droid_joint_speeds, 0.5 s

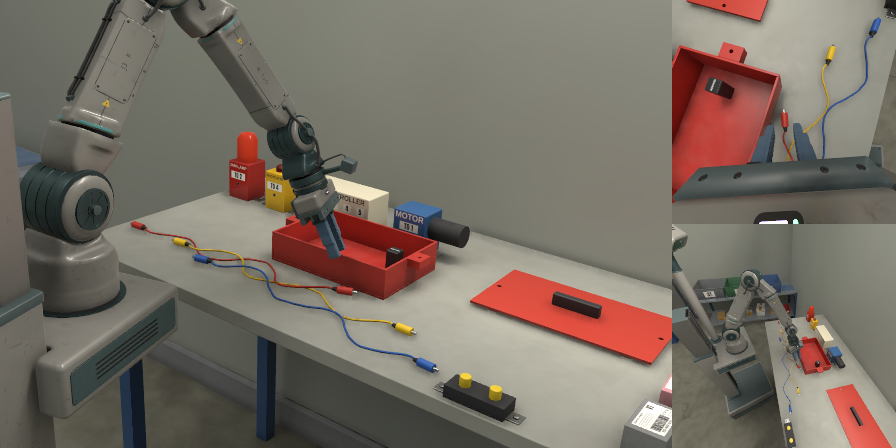R joints 10 27 -28 124 -22 17 69, 409 -320 892, 5 -41 -91, -99 -12 0, 26. Torso joints 489. Base. Camera -874 -801 1470, 87 33 -36, 37 -93 5

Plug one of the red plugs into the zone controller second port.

[0.04, 0.04, 0.02, -0.03, 0.02, -0.01, -0.01, 0.76, 0.000, 0.000, 0.000, 0.000]
